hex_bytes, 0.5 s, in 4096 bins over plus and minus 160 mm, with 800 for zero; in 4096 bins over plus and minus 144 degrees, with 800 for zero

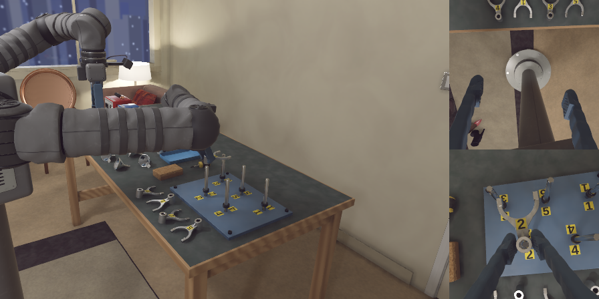R -36 467 1125, 39 87 31, 62 0 -78, 23. L -346 297 954, 0 100 0, 41 0 -91, 124. Camera 1436, 2 36 93, 100 -5 0

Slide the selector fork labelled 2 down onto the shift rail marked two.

7BF7F2875800800800FFF800801800800800800000
